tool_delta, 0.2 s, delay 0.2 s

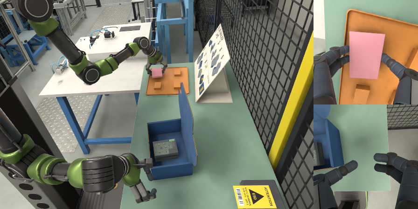R -78 656 380, 50 87 0, 1 0 -100, 30, tips 0 -24 130, 12 23 131, -12 23 131. L -73 759 1231, -1 98 17, 100 0 4, 61, tips 0 39 143, 12 -39 144, -12 -39 144. Base. Camera 788, -6 64 77, 100 10 0

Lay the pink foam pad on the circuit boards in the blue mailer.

R500500500500500500499t500500499i500501500m500500500 L463498434497500516485t500495500i500504500m500504500 B500500500
